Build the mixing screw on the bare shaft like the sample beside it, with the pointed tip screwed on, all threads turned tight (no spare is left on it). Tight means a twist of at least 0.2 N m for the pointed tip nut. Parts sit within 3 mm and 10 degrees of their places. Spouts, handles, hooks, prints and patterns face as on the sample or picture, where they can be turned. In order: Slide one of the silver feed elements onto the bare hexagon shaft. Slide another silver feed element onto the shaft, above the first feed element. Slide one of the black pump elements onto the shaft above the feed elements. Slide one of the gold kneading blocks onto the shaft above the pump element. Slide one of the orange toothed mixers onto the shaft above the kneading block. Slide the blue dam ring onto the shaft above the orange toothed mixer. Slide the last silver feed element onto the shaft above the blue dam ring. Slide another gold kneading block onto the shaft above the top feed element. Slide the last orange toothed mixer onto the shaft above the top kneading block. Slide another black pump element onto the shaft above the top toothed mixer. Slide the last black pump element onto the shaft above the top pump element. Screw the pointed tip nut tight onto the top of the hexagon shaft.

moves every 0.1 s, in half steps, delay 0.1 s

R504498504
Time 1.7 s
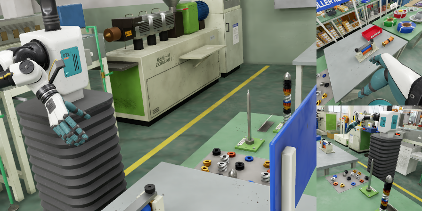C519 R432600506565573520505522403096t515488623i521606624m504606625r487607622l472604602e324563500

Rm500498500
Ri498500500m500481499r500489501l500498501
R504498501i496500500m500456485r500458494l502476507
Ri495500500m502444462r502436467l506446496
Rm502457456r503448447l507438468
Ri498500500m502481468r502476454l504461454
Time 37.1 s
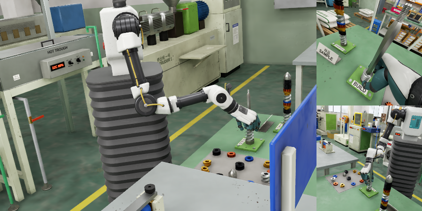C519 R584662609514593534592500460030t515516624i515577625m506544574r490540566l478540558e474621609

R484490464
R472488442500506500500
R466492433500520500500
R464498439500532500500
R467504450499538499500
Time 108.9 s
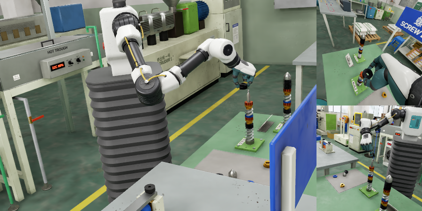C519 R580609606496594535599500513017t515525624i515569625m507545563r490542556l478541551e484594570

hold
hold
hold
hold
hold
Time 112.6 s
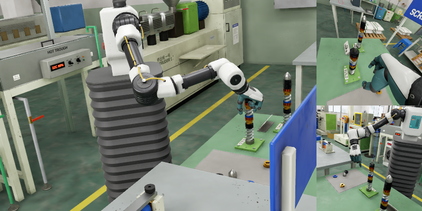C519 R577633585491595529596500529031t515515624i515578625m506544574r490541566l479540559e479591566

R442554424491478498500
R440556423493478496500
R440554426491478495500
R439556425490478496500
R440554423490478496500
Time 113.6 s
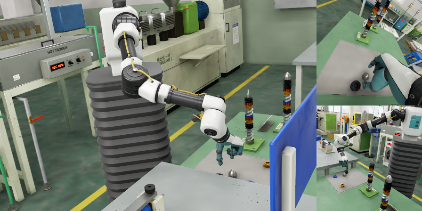C519 R544665542491599511577500564031t515515624i515578625m506544574r490541566l479540559e472581558

R473522470497488497500
R487508488
hold
hold
hold
hold
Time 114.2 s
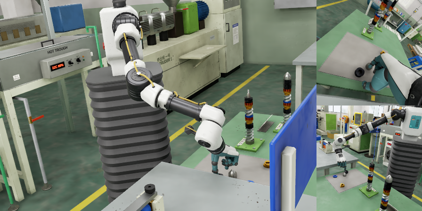C519 R541668538492599509573500568031t515515624i515578625m506544574r490541566l479540559e475584560

hold
R500494506
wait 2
R497496503
hold
R497498506
R492512517
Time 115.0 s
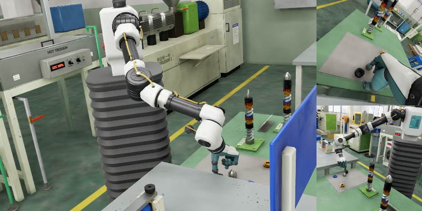C519 R541668538492599509573500568031t515515624i515578625m506544574r490541566l479540559e474584560

R486528527
R487538526
R491538516t501506500i500494500
R496522510t501512500i500488500
R496506507
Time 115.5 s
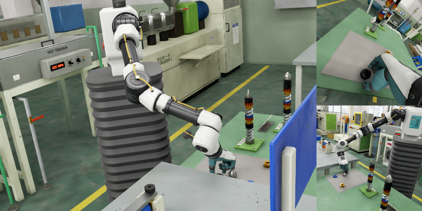C519 R539676542492599509573500568029t515516624i515577625m506544574r490541566l479540559e473588563

Rt500503500i500496499
Rt500506499i501493498m500500498r500500498l500500498
Rt501512497i502487496m500500497r500500497
Rt501513497l500500497
R500490503t501514497i501487497m500500497r500500497
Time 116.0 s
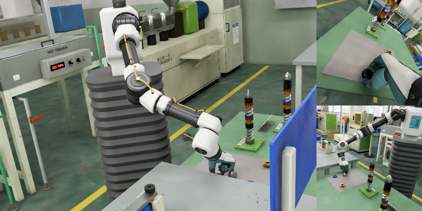C519 R538677543492599509573500568018t515524624i515569625m506544572r490541564l479540558e473589563

R500466503500504500500m500500497r500500497l501500498
R504438504499508501500m500500497l501501498
R524426522499516501500i502487497m500500497r500500497l501501498
R548432545500526500500
R570452562500534500500m500500497r500500497l500500498
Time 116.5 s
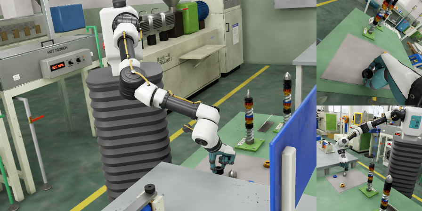C519 R540668544492599509577501564017t515525624i515569625m506544568r490540561l479540555e468580557

R582470570500536500500
R588478576501536499500m500500497r499501498l499500498
R585474576501536499500
R581462577500536500500
R572448575499536499500m500501499r500501499l500501499
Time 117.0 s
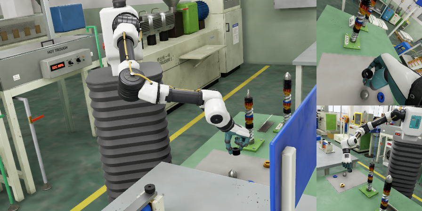C519 R563658564495599512594500534017t515525624i515569625m506544564r490541557l478541552e468589562

R565434574499538499500
R555428570500538500500
R547420568500538500500r500501499
R538412565499538499500
R524404563499538499500
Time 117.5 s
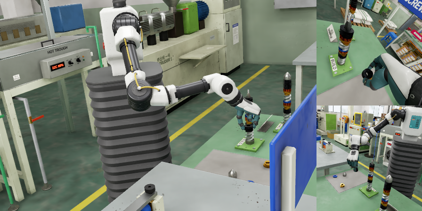C519 R577643580499599512600500505017t515525624i515569625m506545563r490542556l478541551e473599572

R508400559500538500500
R492398553500538500500
R485396552500538500500
R494414557499534501500
R508432568499532501500
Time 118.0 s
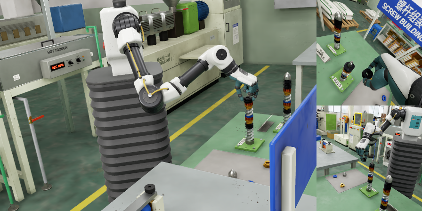C519 R579618594504599512596499471017t515525624i515569625m506545563r490543556l478542551e483608586

R521460571500528503500
R528484564500520503500
R521498542499510501500
R509500517
hold
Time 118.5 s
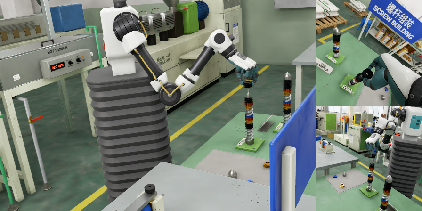C519 R584609609506599510587500451017t515525624i515569625m506545563r490543556l478542551e501615620

hold
hold
hold
hold
R499496504
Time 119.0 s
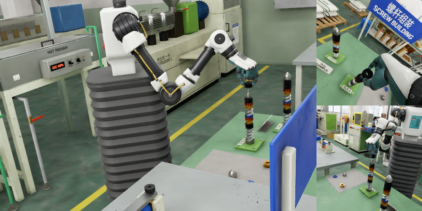C519 R584609609506599510587500451017t515525624i515569625m506545563r490543556l478542551e501615620

hold
R497496503
hold
hold
R497510503500496500500
R496526502500494500500
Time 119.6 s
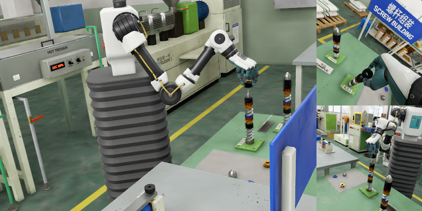C519 R584609609506599510588500452017t515525624i515569625m506545563r490543556l478542551e501615621

R497534500
R497536500500498500500t500510498i501490498
R499534501t500503499i500497499
R497530503t500499500i500501500
R497516503t500497500i500503500
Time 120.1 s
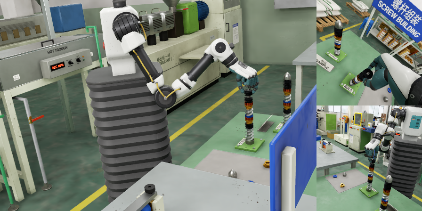C519 R584619609505599511589500454018t515524624i515569625m506545563r490543556l478542551e495617619

R499504501t500495500i500505500
Rt500492500i500508500m500499505r500500503l501499504
Rt500494500i500506500m500498507r500499504l500499503
Ri500503500m500498508r500498507l501498506
Rm500500506r500499504l500499503
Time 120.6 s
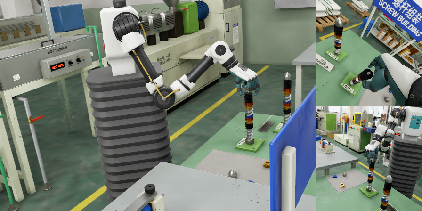C519 R584621609505599511589500454029t515516624i515578625m506543568r490542559l478540554e494618619

Rm500501504r500501504l500500503
R497496500r500500502l500500502
Rr500500502
Rm500500501
Rr500499501l501500501
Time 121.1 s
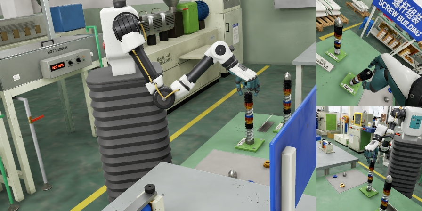C519 R584620609505599511589500454030t515516624i515578625m506544574r490541565l478539558e494618619

Rr500499501
R493494490
R480490468r500500501l500500501
R468498443
R460516425499502501500
R454536417
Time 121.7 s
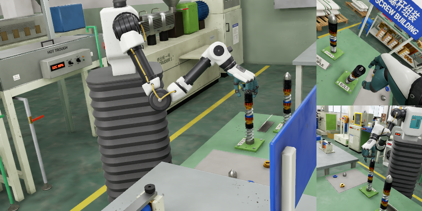C519 R580621601505599510589500454030t515516624i515578625m506544574r490540566l479539560e490617608

R456550421497504500500
R457560425496504502500
R459562427496504502500
R460562428496502502500
R460564428496502502500
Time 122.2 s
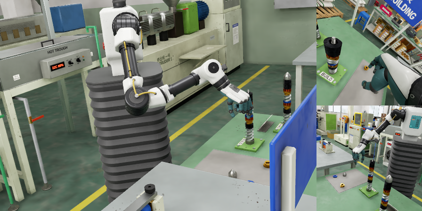C519 R568635579504600507587500451030t515516624i515578625m506544574r490541566l478539560e468606578

R460566425494504503500
R460564425494504503500
R460562425496504502500
R460564425496504502500
R459566424496504502500
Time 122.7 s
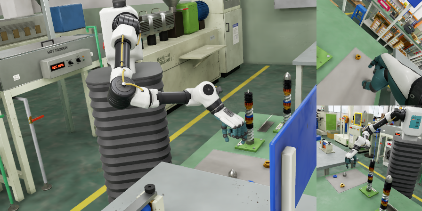C519 R558653560502600504586500449030t515516624i515578625m506544574r490541566l478539560e457591564

R459564427494504503500
R466554436
R473544450496502502500
R483526468
R492510488
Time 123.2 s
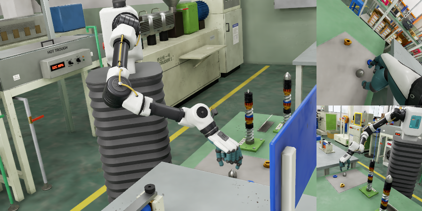C519 R549668543500600500585500447030t515516624i515578625m506544574r490541566l478539560e453590564

hold
hold
hold
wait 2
R503498503
hold
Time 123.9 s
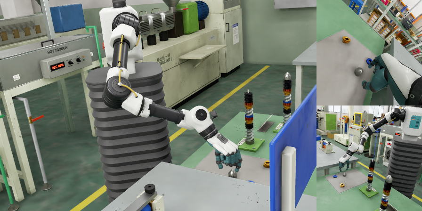C519 R549668542500600500585500447030t515516624i515578625m506544574r490541566l478539560e452591565

hold
hold
R512512511
R522530520
R521540522
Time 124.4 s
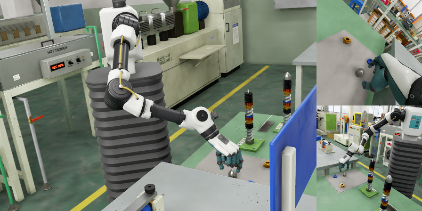C519 R550670543500600500585500447030t515516624i515578625m506544574r490541566l478539560e453593566

R512540514t500506500i500494500
R505524507t500512500i500488500
R503508506t500508500i500492500
Rm500500499r500500499l500500499
Rt500509498i501492498m500500497r500500497l500500498
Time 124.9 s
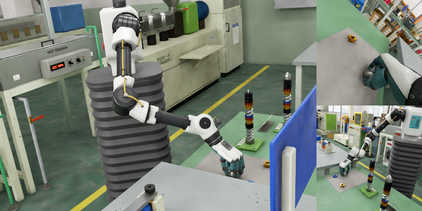C519 R553677546500600500585500447017t515525624i515569625m506544574r490541566l478539560e457603575

Rt501514497i502486497l501500497
Rt501511498i502489498m500500497r500500497
Rt501511498i501489498m500500497r500500497l501501497
Ri501489497m500500497r500500497
R499498501t501513497i501488497m500500497r500500497l500500498
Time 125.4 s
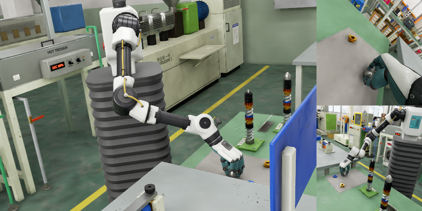C519 R553677546500600500585500447014t515527624i515567625m506544569r490540561l479540555e457603575

Rm500500497r500500497l500500498
Rm500500497l500500498
R499496501t502514497i502487497m500500497r500501497l500501498
Rm500500497l500501498
Ri502486496m500501498
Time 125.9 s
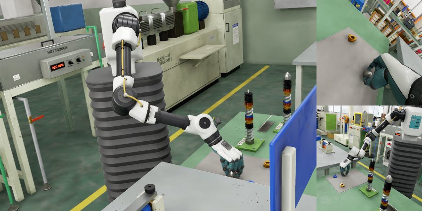C519 R552677546500600500585500447013t515527624i516567625m506544564r490541557l478541552e456603575

R501482501
R501454501500498500500t501512497i501488497m500501499r499501499l500501499
R509428511500492500500t501511497i501489497
R522412526500480500500i501490497
R539412544499472501500t501510497r500501499
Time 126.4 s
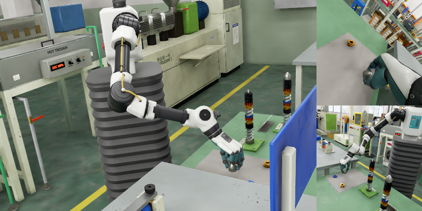C519 R553668547500600500587500450014t515527624i516567625m506545563r490542556l478542551e455597569

R555418559499466501500
R559428568501464501500t501513497i501488497
R561430573500462500500i501487497
R554430571500462500500t502514497
R550424573500462500500
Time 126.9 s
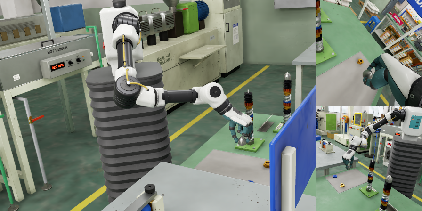C519 R567649562500600499598500479014t515527624i515567625m506545563r490543556l478542551e462591564

R540422572500462500500
R535420574501462499500t501511497i502488497
R530416574503462500500t500510497i502490497
R521416574501462501500t500508498i502491498
R516414577500462500500i501491498
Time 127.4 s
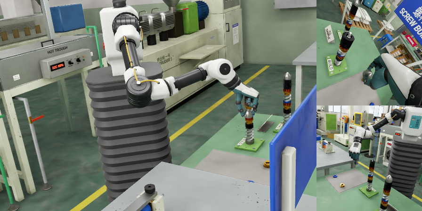C519 R577626582500600500599500517014t516527624i515567625m506545563r490543556l478542551e475593567

R510414575500462500500t501512497i502488497
R512424579500464500500t501513496i502486496
R519442588500464500500t501515496i502485496
R525468588500470500500
R528490572500480500500
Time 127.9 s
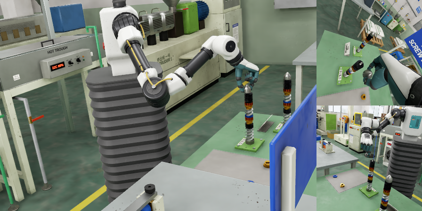C519 R581611601500600499589500545014t516527624i516567625m506545563r490543556l478542551e488598576

R519502547501490501500
R508500521
R499498504
hold
hold
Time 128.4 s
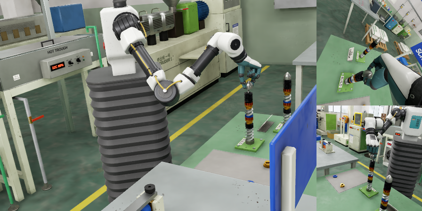C519 R584611609500600500586500551014t516527624i515567625m506545563r490543556l478542551e498605590

hold
hold
R499496504
hold
hold
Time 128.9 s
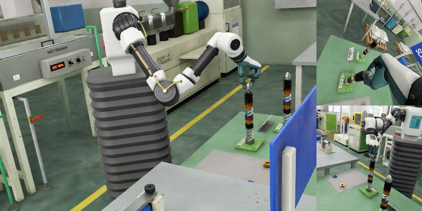C519 R584611609500600500586500551014t516527624i515567625m506545563r490543556l478542551e498605590

hold
R497496503
R497498506
R496500507
R496502504
R497502503
R497504503
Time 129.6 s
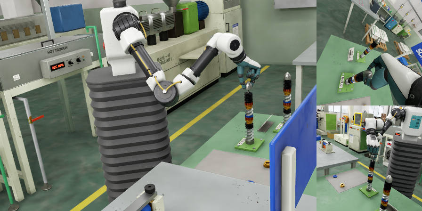C519 R584612610500600500586500551014t516527624i515567625m506545563r490543556l478542551e497606591

R497504503
R497506503
R499504501
R499504501
hold
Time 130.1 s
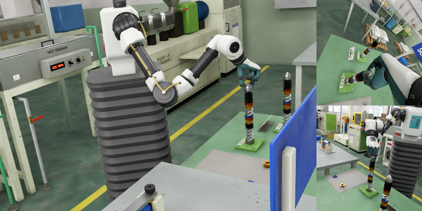C519 R584614610500600500586500551014t516527624i515567625m506545563r490543556l478542551e496607591

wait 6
Rt501513497
hold
hold
R500496503t500507498i501493498
R503496503t500501500i500501500
R506496505t500498500i500503500
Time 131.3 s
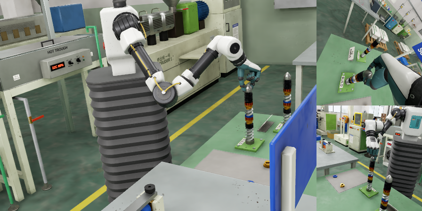C519 R584615610500600500586500551015t516526624i515567625m506545563r490543556l478542551e497607592

R507496507t500497500i500505500
R507496507t499491499i500510500m500499503r500499502l500499501
R509498508t499490499i500510500m500499507r500498506l501498505
R509498525t499491499m500498507r500499505l500498503
R510498542t499494500m500499507r500499503l501498506
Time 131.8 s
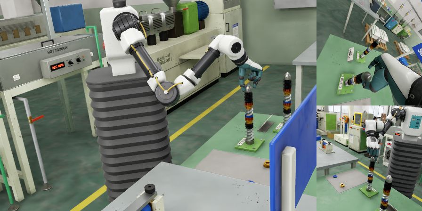C519 R587615612500600500586500551033t515513624i515578625m506543569r490541560l478540554e499608596

R520496540m500500505r500499505
R532496527l501499504
R537498504t499505500m500501502r500500504
R533498487t496508500l500500501
R523498469t493509500
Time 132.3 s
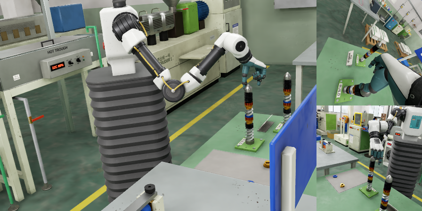C519 R593615618499600500586500551038t523509624i515579625m506544574r490540565l479539559e506608606

R508500461499498499500t489505500r500500501
R487500461t488499500
R469502472t490492500
R459500492t495489501
R460500514t500487501
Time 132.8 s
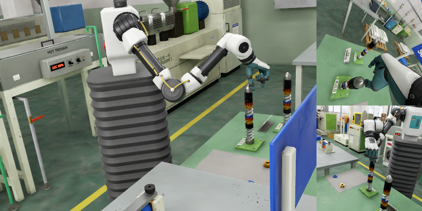C519 R591615610500600500586500551027t507520623i515579625m506544574r490540566l478539559e503606597

R473498532t504490501
R490498540t508495501
R510498536t510500501
R525498529t510507501
R534498510t507512500
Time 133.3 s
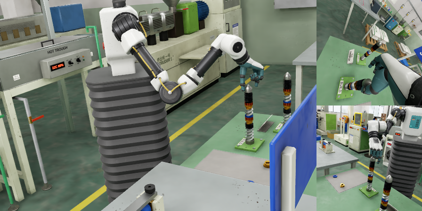C519 R589615616500600500586500551046t514501624i515579625m506544574r490540566l479539559e502609603

R534496490t501515500
R524498471t496514500
R508500461t491509500
R486500462t490502500
R469500474t491495500
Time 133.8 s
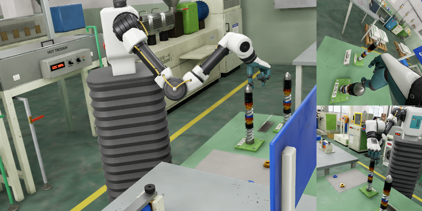C519 R595615613500600500586500551021t520525623i515579625m506544574r490540566l479539559e507606603

R460500493t494489501
R459502512t498484502
R469502528t504480503
R483502539t508480503
R502502542t514488503
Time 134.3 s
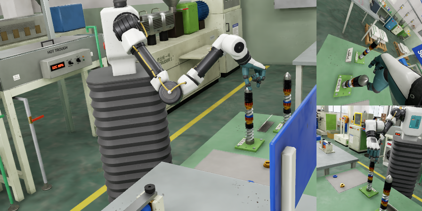C519 R588615613500600499586500551041t501506623i515579625m506544574r490540566l479539559e502608600

R521500533t519500502
R534498513t515508501
R535498492t508514501
R524500474t501515500
R508500461t496514500
